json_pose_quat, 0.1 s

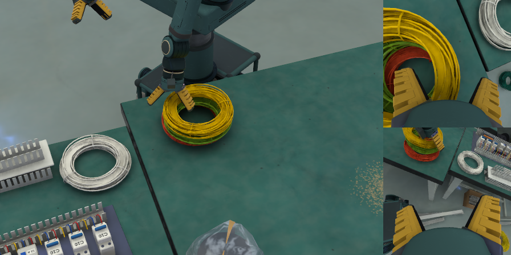R 490 -32 219, 31 69 -66, 93 -8 35, 87. L 526 346 89, 39 22 -90, 50 -87 0, 87. Camera 1498 1326 1443, -51 -47 -72, -67 74 -1
{"right": {"position": [0.490, -0.032, 0.219], "rotation": [0.134, -0.623, -0.664, -0.391], "gripper": 0.087}, "left": {"position": [0.526, 0.346, 0.089], "rotation": [0.057, -0.941, -0.250, -0.220], "gripper": 0.087}}

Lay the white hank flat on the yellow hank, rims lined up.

{"left": {"position": [0.526, 0.346, 0.109], "rotation": [0.056, -0.942, -0.246, -0.220]}}
